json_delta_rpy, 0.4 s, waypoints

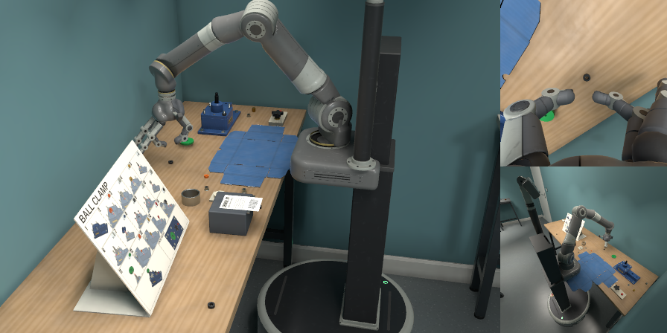R 612 34 71, 0 -1 -100, 73 68 -1, 29, tips 0 -27 157, 30 124 157, 0 25 160, -30 124 157. Base. Camera -110 1823 953, 21 -87 -45, -97 -23 -1

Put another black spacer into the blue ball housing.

{"arm": {"position": {"x": 3.4, "y": 10.1, "z": -12.4}, "rotation": {"roll": 0.5, "pitch": -0.1, "yaw": -1.0}, "thumb": {"thumb_x": 0.0, "thumb_y": 0.4, "thumb_z": 1.0}, "index": {"index_x": 0.0, "index_y": 0.1, "index_z": -0.1}, "middle": {"middle_x": 0.0, "middle_y": 0.0, "middle_z": 0.3}, "ring": {"ring_x": 0.0, "ring_y": 0.1, "ring_z": -0.1}}}
